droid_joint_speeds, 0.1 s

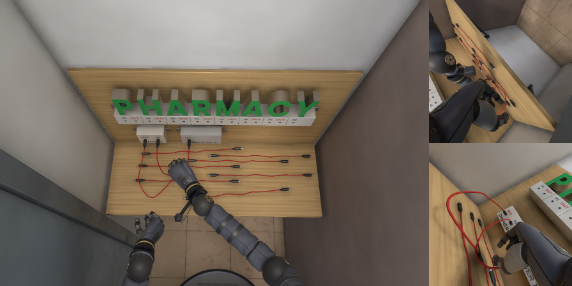R joints 27 -6 -51 70 -24 -26 19, 598 165 62, 63 11 -77, 50 70 51, 9, tips 15 30 124, 15 64 125, 6 44 74, -10 40 66, -22 39 60. L joints -27 15 -5 138 -2 -59 -75, 394 270 102, 64 60 -48, -46 80 40, 10, tips 15 -29 124, 15 -64 125, 7 -44 74, -10 -40 66, -21 -39 60. Torso joints 801. Base. Camera 190 21 1287, 39 1 -92, 2 -100 0

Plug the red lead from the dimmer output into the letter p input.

[0.22, -0.07, -0.19, -0.31, -0.02, -0.21, 0.27, 0.88, 0.000, 0.000, 0.000, 0.000, 0.000, 0.000, 0.000, 0.000, 0.000, 0.000, 0.000, 0.000, 0.000, 0.000, 0.000, 0.00, -0.01, -0.01, 0.01, -0.01, 0.00, 0.00, 0.89, 0.000, 0.000, 0.000, 0.000, 0.000, 0.000, 0.000, 0.000, 0.000, 0.000, 0.000, 0.000, 0.000, 0.000, 0.000, 0.000, 0.000, 0.000, 0.00]
